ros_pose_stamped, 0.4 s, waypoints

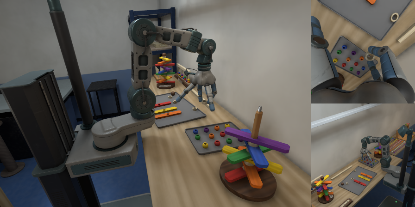R 530 72 142, 0 0 -100, 99 -12 0, 139, tips 0 -126 136, 32 0 163, 0 32 163, -126 0 136. Base. Camera 178 -643 498, 14 90 -42, 98 -19 -8
pose: {position: {x: 0.5302, y: 0.0716, z: 0.1419}, orientation: {x: 0.750, y: 0.662, z: 0.001, w: 0.001}}
gripper: {position: 0.1392}
thumb: {thumb_x: 0.0000, thumb_y: -0.1264, thumb_z: 0.1356}
index: {index_x: 0.0324, index_y: 0.0000, index_z: 0.1631}
middle: {middle_x: 0.0000, middle_y: 0.0318, middle_z: 0.1631}
ring: {ring_x: -0.1260, ring_y: 0.0000, ring_z: 0.1357}
base: {forward: 0.0000, left: 0.0000, turn_left: 0.000}

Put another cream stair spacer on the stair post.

pose: {position: {x: 0.5354, y: -0.0485, z: 0.2303}, orientation: {x: 0.751, y: 0.661, z: -0.002, w: 0.001}}
gripper: {position: 0.1364}
thumb: {thumb_x: 0.0000, thumb_y: -0.1257, thumb_z: 0.1351}
index: {index_x: 0.0296, index_y: 0.0000, index_z: 0.1623}
middle: {middle_x: 0.0000, middle_y: 0.0291, middle_z: 0.1622}
ring: {ring_x: -0.1259, ring_y: 0.0000, ring_z: 0.1358}
